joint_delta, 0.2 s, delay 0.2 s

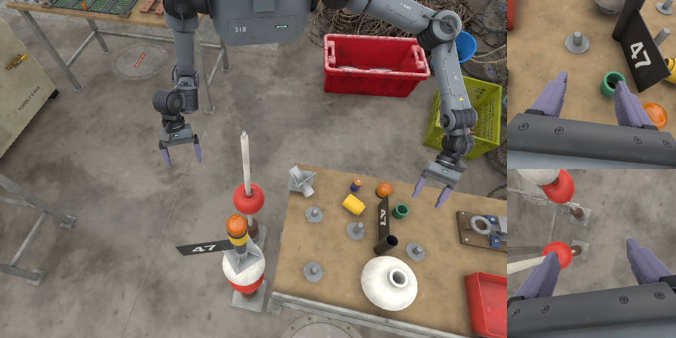R joints -8 10 -2 134 43 -104 140, 410 -299 988, 43 4 -90, 10 -100 0, 94. L joints 56 68 -90 64 -9 31 -114, 599 511 911, 66 -45 -60, -57 -82 -1, 66. Torso joints 488. Base. Camera 953 -97 1808, -51 3 -86, 9 100 -1

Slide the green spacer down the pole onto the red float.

R500500499500500500501500 L522450461429485637414500 B500500500
